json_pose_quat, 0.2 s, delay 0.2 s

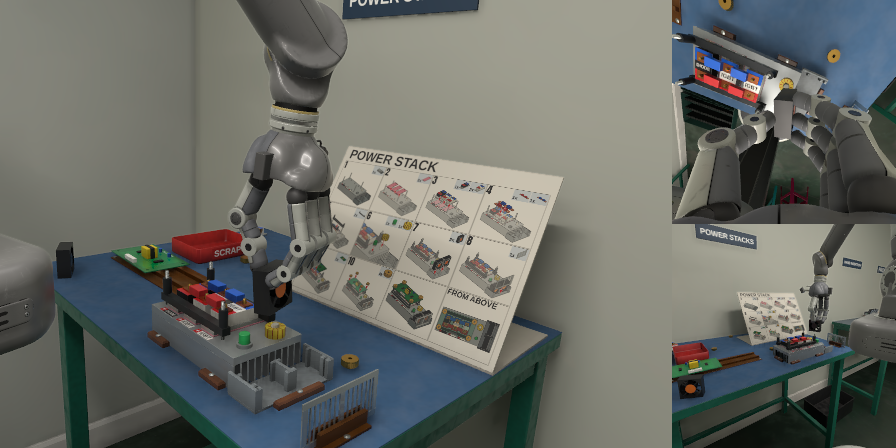R 419 -148 168, -2 11 -99, 8 -99 -12, 21, tips 0 -24 175, 30 19 178, 0 20 178, -30 21 178. Base. Camera -133 -564 391, 84 49 -24, 52 -85 6
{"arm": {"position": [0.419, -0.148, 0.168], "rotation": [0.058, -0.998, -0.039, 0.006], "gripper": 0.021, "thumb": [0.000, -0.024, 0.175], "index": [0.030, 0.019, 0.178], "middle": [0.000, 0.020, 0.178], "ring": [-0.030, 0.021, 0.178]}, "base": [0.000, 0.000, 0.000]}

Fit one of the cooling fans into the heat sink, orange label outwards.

{"arm": {"position": [0.373, -0.173, 0.111], "rotation": [0.068, -0.991, 0.118, -0.010], "gripper": 0.006, "thumb": [0.000, -0.012, 0.171], "index": [0.030, 0.012, 0.175], "middle": [0.000, 0.013, 0.176], "ring": [-0.030, 0.013, 0.176]}}
